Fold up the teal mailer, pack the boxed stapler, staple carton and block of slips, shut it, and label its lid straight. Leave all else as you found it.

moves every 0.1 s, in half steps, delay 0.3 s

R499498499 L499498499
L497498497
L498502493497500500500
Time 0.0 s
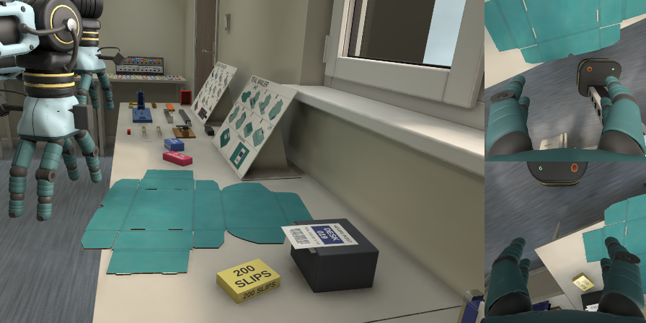C518 R438557377500600500513500599112t519434631i519566631m481566631r481434631e404513309 L417545461500600500487500401111t519566631i519434631m481434631r481566631e362524502

L495506485492500503500
L495510473486500506500
L494514463478500509500
R497500497 L495518451470500510500
L490520438464498515500
Re501502501 L487520427457496519500e504512499
L487516415448492525500e506514497
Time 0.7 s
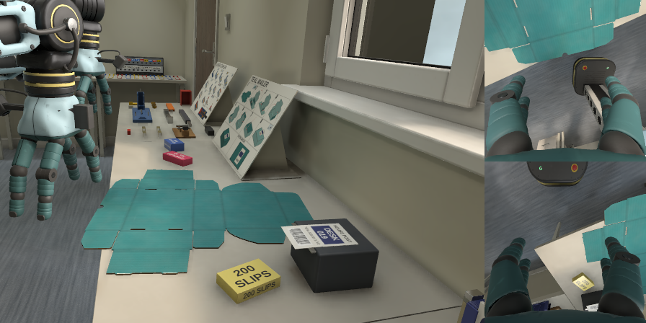C518 R438557377500600500513500599112t519434631i519566631m481566631r481434631e404513310 L416546458497600493487493401111t519566631i519434631m481434631r481566631e362524502

L487510407441488529500e504516499
L487502398434482534500e503520497
L489490393430476538500e501520499
L496476391426468545500e503522497
L506464395423462554500e501520499
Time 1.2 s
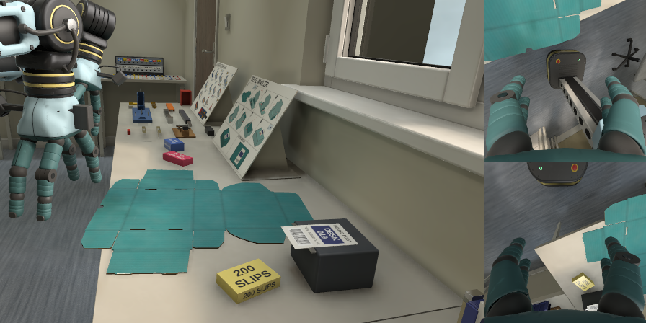C518 R438557377500600500513500599112t519434631i519566631m481566631r481434631e404513309 L414550442484591463494461408111t519566631i519434631m481434631r481566631e363526502

L522454402421454562500e503522497
L542450413422448572500e507528496
L567450428424440582500e507528496
L591460446427434591500e508528494
L614482465433430602500e508530494
